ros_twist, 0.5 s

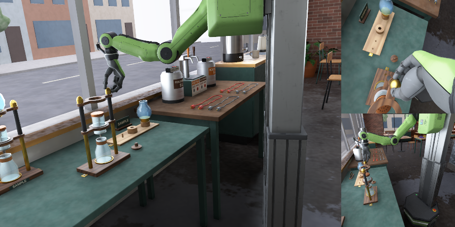R 634 -207 351, 34 45 -83, -45 -70 -56, 21, tips 16 29 124, 24 63 125, 6 66 125, -10 41 63. Base. Camera 3 1015 595, 26 -93 -28, -97 -25 -7

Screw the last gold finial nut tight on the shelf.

twist: {linear: {x: -0.005, y: 0.004, z: 0.000}, angular: {x: 0.05, y: -0.07, z: -1.43}}
gripper: {position: 0.006}
thumb: {thumb_x: 0.000, thumb_y: 0.000, thumb_z: 0.000}
index: {index_x: 0.000, index_y: 0.000, index_z: 0.000}
middle: {middle_x: 0.000, middle_y: 0.000, middle_z: 0.000}
ring: {ring_x: 0.000, ring_y: 0.000, ring_z: 0.000}
cmd_vel: {linear: {x: 0.000, y: 0.000}, angular: {z: 0.000}}
